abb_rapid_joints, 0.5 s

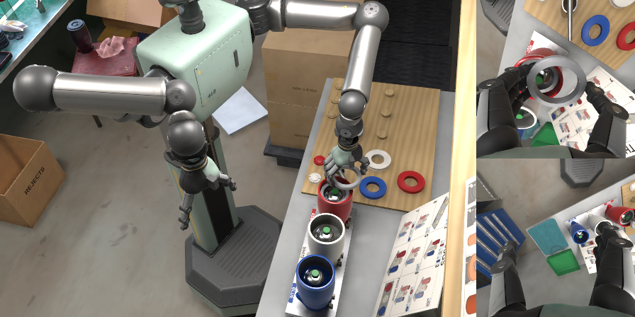R joints -2 135 22 124 -74 46 51, 383 -350 1368, -1 0 -100, 0 100 0, 126, tips 0 -75 145, 23 74 147, 0 74 147, -23 74 147. L joints 92 29 -110 104 -71 -3 32, 486 127 1039, 0 0 -100, 68 74 0, 91, tips 0 57 145, 23 -46 146, 0 -53 147, -23 -48 147. Torso joints 923. Base. Camera 952 -727 2300, -48 43 -76, 76 64 -12
T_ROB_R: MoveAbsJ [-1.9,135.0,22.0,124.3,-73.5,45.9,51.0], vmax, fine, tool0;
T_ROB_R: g_MoveTo 126.1;
T_ROB_R: Set_thumb [0.0,-75.3,145.1];
T_ROB_R: Set_index [23.0,73.7,146.7];
T_ROB_R: Set_middle [0.0,73.7,146.7];
T_ROB_R: Set_ring [-23.0,73.7,146.7];
T_ROB_L: MoveAbsJ [92.5,28.7,-109.8,104.3,-71.4,-2.6,32.2], vmax, fine, tool0;
T_ROB_L: g_MoveTo 91.5;
T_ROB_L: Set_thumb [0.0,56.7,144.5];
T_ROB_L: Set_index [23.0,-46.5,146.4];
T_ROB_L: Set_middle [0.0,-52.5,146.5];
T_ROB_L: Set_ring [-23.0,-48.4,146.6];
Set_torso [923.3];
Set_base [0.0,0.0,0.0];

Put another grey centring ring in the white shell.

T_ROB_R: MoveAbsJ [-1.8,135.1,22.2,124.5,-73.5,46.0,51.4], vmax, fine, tool0;
T_ROB_R: Set_index [23.0,73.6,146.8];
T_ROB_R: Set_middle [0.0,73.6,146.8];
T_ROB_R: Set_ring [-23.0,73.6,146.8];
T_ROB_L: MoveAbsJ [92.5,29.0,-109.8,104.5,-71.4,-2.6,32.2], vmax, fine, tool0;
T_ROB_L: g_MoveTo 76.6;
T_ROB_L: Set_thumb [0.0,40.2,145.2];
T_ROB_L: Set_index [23.0,-37.7,146.3];
T_ROB_L: Set_middle [0.0,-43.7,147.1];
T_ROB_L: Set_ring [-23.0,-40.0,146.6];
Set_base [14.9,-31.1,-9.2];
